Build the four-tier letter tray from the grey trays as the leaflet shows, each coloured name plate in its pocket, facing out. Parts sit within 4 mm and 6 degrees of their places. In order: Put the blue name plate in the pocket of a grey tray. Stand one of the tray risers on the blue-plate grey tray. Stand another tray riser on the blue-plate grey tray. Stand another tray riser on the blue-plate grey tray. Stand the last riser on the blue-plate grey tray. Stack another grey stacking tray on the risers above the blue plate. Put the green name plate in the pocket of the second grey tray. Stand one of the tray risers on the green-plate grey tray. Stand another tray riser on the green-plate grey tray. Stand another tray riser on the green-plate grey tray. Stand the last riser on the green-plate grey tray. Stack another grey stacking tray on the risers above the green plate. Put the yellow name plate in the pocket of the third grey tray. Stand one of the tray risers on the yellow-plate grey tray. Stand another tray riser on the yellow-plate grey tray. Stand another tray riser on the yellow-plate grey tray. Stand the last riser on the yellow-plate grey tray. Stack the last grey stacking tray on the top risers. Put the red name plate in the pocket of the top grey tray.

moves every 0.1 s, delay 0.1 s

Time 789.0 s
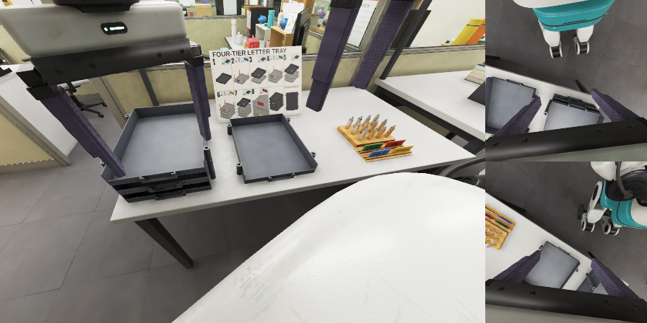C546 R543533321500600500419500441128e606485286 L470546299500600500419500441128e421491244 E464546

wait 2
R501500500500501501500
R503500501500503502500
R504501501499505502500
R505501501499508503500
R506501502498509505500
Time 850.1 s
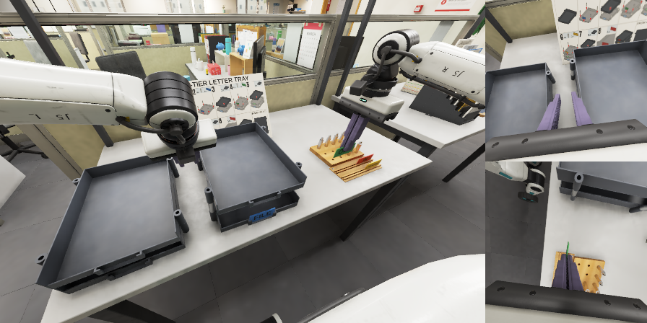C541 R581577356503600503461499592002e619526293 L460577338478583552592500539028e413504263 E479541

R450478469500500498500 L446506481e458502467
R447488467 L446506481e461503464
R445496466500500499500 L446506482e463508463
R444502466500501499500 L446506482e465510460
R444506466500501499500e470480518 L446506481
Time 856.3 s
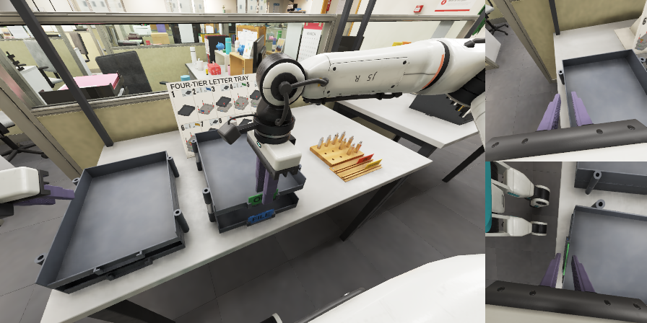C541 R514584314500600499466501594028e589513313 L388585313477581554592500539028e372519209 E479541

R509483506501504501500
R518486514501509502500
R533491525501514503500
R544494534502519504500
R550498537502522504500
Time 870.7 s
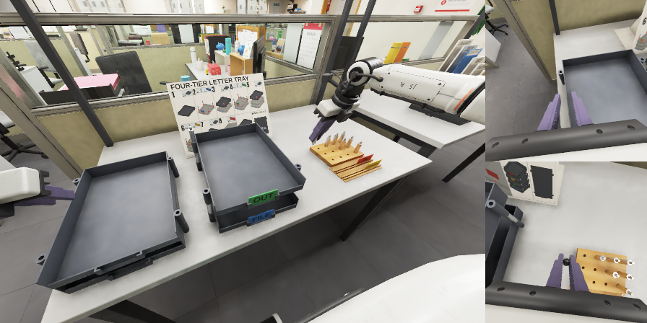C541 R569589386488595529591499541014e612527302 L388585313477581554592500539028e372519210 E479541

R457473465499498501500e500488497
R456476463
R455479462499498500500
R454483462
R453486462499498500500
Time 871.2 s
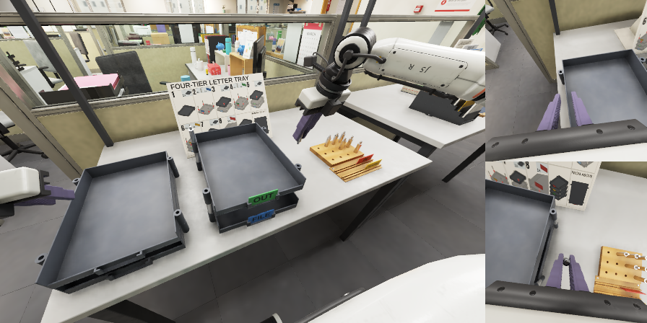C541 R545575367487595529590499543014e612522300 L388585313477581554592500539028e372519209 E479541

R453489461e484483509
R453491461499498501500e481481509
R453492461
R453494460499498500500
R453495460
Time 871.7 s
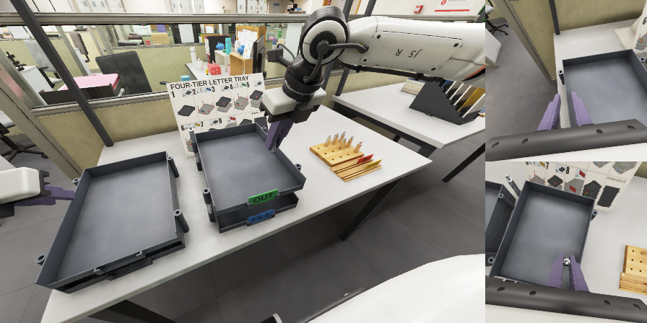C541 R519569345486595528589500546014e602513305 L388585313477581554592500539028e372519209 E479541

R453496461499498501500e465479510
R453496461
R453495461500498501500
R455495463
R459496466
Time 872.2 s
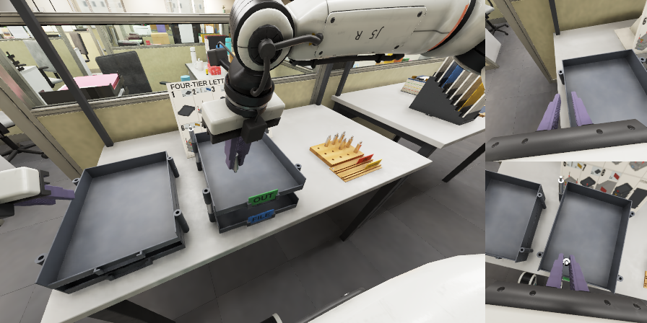C541 R493567323485595528588499548014e581501311 L388585313477581554592500539028e372519209 E479541

R468500473499499500500
R478506482
R488511490e487498500
R496513496500499501500
R499509499
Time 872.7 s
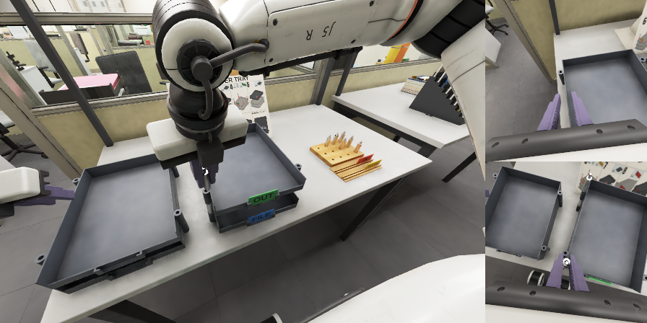C541 R480569312485595527587500549014e563496312 L388585313477581554592500539028e372519209 E479541

R500504501
hold
hold
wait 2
R497501506
R493502512
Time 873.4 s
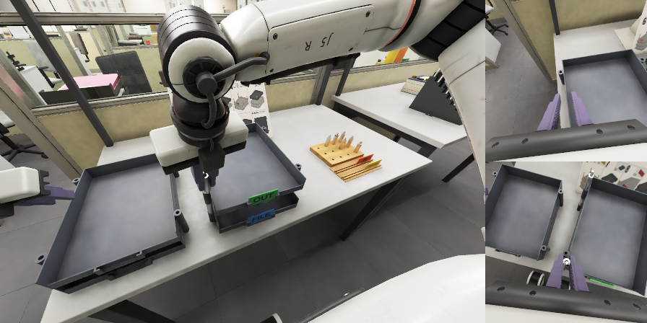C541 R480571312485595527587500550014e563497312 L388585313477581554592500539028e372519209 E479541

R494504510
R496505506
R498506503
R500508501
R500510499
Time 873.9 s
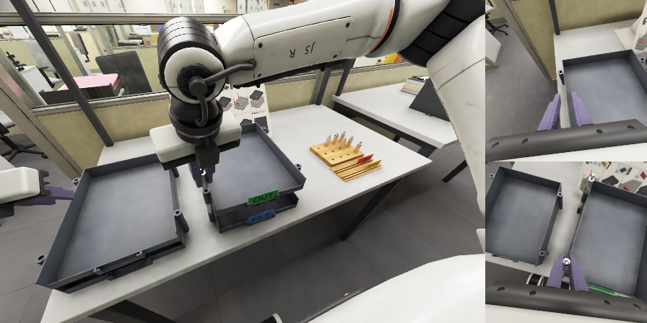C541 R478573316485595527587500550014e561499313 L388585313477581554592500539028e372519209 E479541

R500510500
R500506500
hold
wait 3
R500500500500500500514
hold
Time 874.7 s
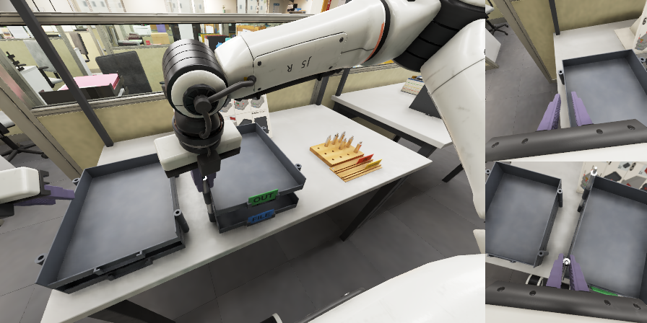C541 R478577316485595527587500550014e560501314 L388585313477581554592500539028e372519209 E479541

hold
hold
hold
hold
R502497496
R506492490
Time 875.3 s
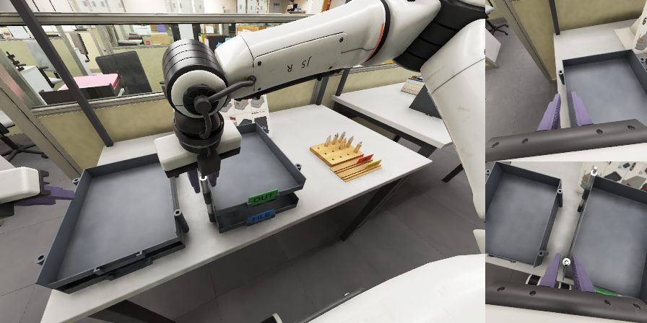C541 R478577316485595527587500550028e561501314 L388585313477581554592500539028e372519209 E479541

R509488486
R509488484
R510493488
R512501497
R522505509500501500500
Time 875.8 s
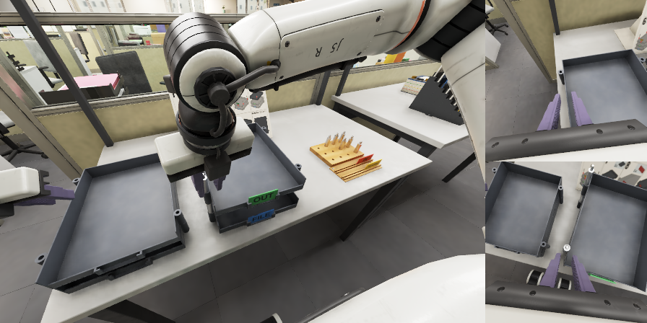C541 R483572309484595527587500550028e564498312 L388585313477581554592500539028e372519209 E479541

R538505519e542509498
R550504524499501500500e556514493
R555503526e561520488
R557503528500502499500
R557503528
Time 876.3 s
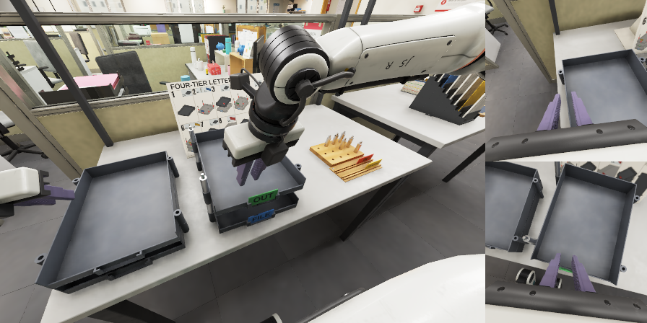C541 R507574321484595527588501548028e589505309 L388585313477581554592500539028e372519209 E479541

R558503528
R558502529500501499500
R558502528500502499500
R558502528
R558501529501502499500
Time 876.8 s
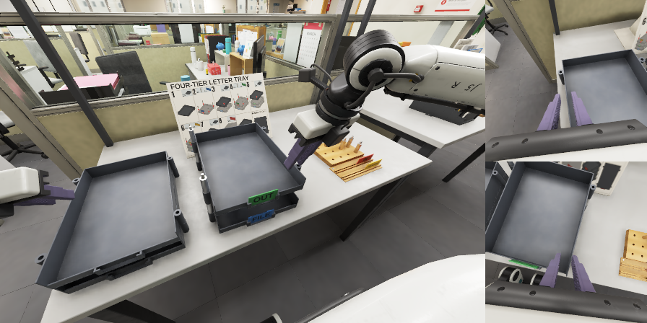C541 R539576336485595527589501546028e617522295 L388585313477581554592500539028e372519209 E479541

R558501529
R558502530500502499500
R557502530
R556502531
R557503532501502499500
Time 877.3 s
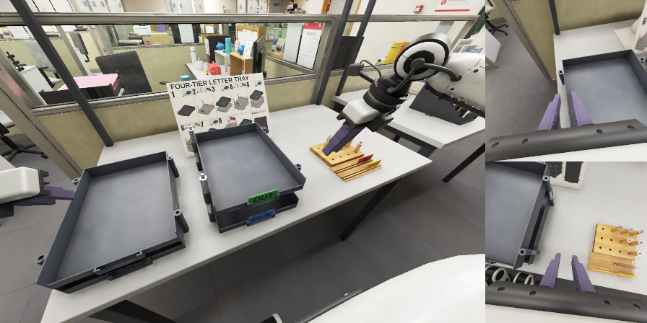C541 R570577352485595527590501544028e628534282 L388585313477581554592500539028e372519209 E479541

R556504533
R555504534501502499500
R553505536
R551507539501502499500e491489516
R543510541e486484522
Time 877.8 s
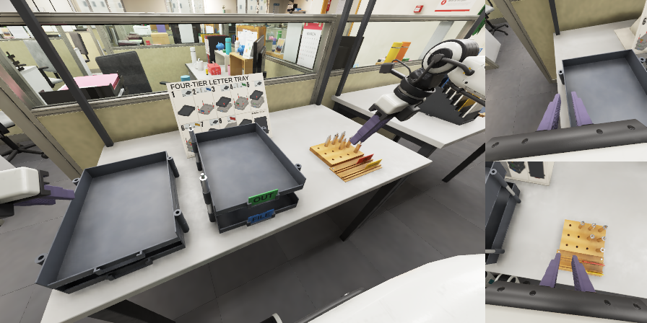C541 R601580371486595527591501542028e628535281 L388585313477581554592500539028e372519209 E479541

R531512541
R516514541501502499500
R498520541
R489524537
R488528529502501499500
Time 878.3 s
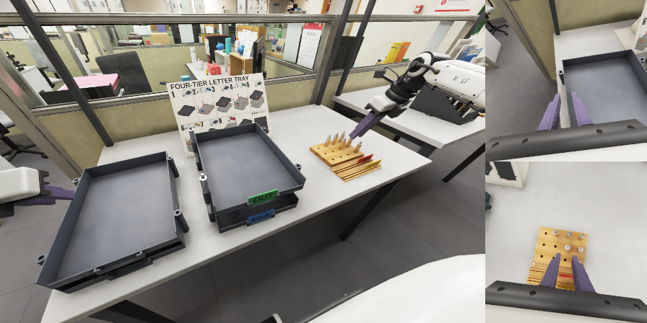C541 R610589392487595527592502540028e617528297 L388585313477581554592500539028e372519209 E479541

R492529519
R496529509
R497525503
R499518501
R500510501
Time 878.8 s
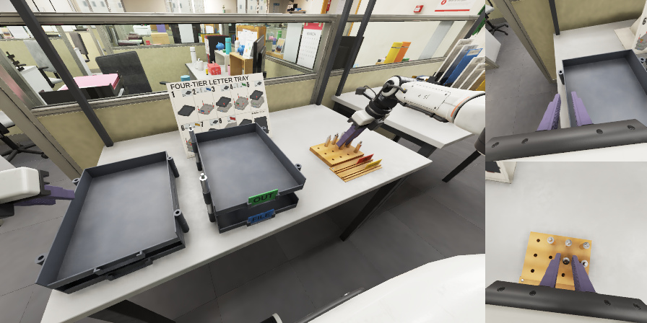C541 R608604398488595528592500539028e610533304 L388585313477581554592500539028e372519209 E479541

hold
R499500500
hold
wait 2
R500500500500500500472
hold
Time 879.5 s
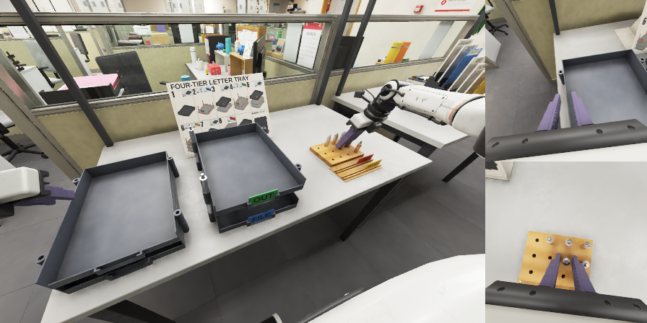C541 R608606398488595529592500539028e610534304 L388585313477581554592500539028e372519209 E479541

hold
hold
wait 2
R500496500
R499489500
R494480500
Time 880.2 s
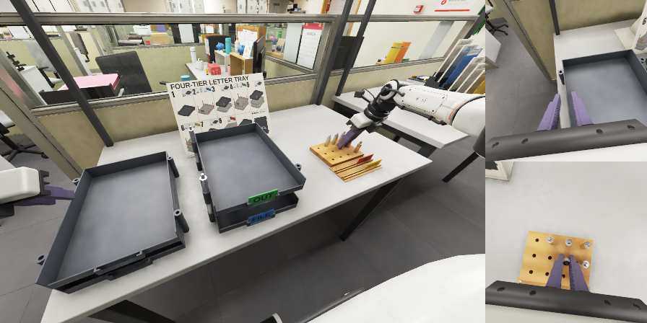C541 R608606398488595529592500539014e610533304 L388585313477581554592500539028e372519209 E479541

R486473499
R473470497
R458470495e500483498
R448473494
R442477494
